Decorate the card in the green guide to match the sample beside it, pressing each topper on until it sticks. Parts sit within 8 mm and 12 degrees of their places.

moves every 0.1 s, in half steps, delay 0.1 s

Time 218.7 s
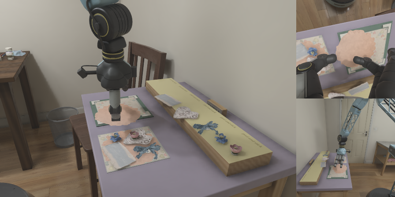C524 R477578406498599516489484598046t500464659i530623658m500533660r470621660e419411410

R500514492r500504496
R500514490502500500500t500500499
R500514492
R500512492r500504496
R501510494
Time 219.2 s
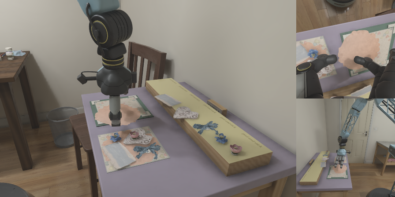C524 R477582404498599517489483598046t500464658i530624657m500534660r470622660e421414407

R501508496502500500500
R501508496
R499506496
hold
hold
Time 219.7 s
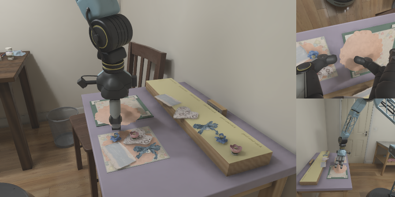C524 R477584403498598518489482598046t500464658i530624657m500534660r470622659e422415405

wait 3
R500508500498500500500
R502516500496500501500
R501518504
R501514504
R498510502
